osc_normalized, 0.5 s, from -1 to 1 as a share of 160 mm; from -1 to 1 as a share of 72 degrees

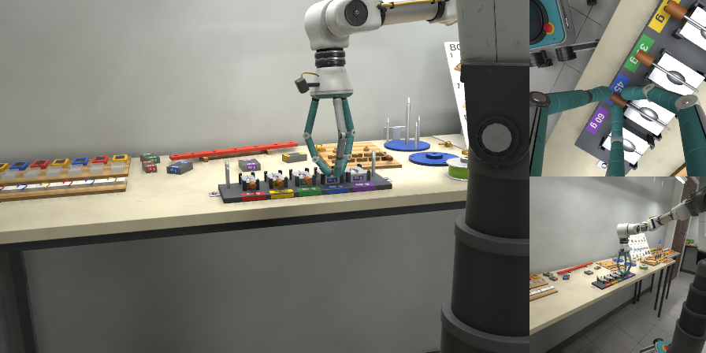R 398 -238 45, -11 9 -99, 76 -64 -14, 13, tips 0 -15 200, 10 5 201, -11 5 201. Base. Camera -183 697 342, 61 -75 -27, -78 -63 -3

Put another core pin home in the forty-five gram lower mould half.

[0.000, -0.002, -0.038, 0.000, 0.000, 0.000, 1.00, 0.000, 0.000, 0.000, 0.000, 0.000, 0.000, 0.000, 0.000, 0.000, 0.000, 0.000, 0.000]
